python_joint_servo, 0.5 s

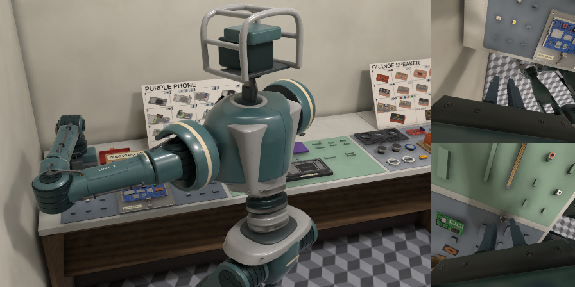R joints 66 52 -90 134 -114 86 -12, 299 -164 41, 1 1 -100, -100 -9 -1, 28. L joints 80 72 -77 114 89 -95 12, 398 332 156, -1 0 -100, -50 -87 0, 18. Torso joints 386. Base. Camera -716 888 953, 61 -63 -48, -71 -70 1
right.servo_j([1.146, 0.901, -1.563, 2.330, -1.994, 1.510, -0.217])
right.gripper.move(0.028)
left.servo_j([1.398, 1.253, -1.351, 1.993, 1.551, -1.651, 0.215])
left.gripper.move(0.018)
torso.move(0.386)
base.move(0.000, 0.000, 0.000)

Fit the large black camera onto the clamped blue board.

right.servo_j([1.122, 0.897, -1.581, 2.306, -2.024, 1.491, -0.238])
right.gripper.move(0.021)
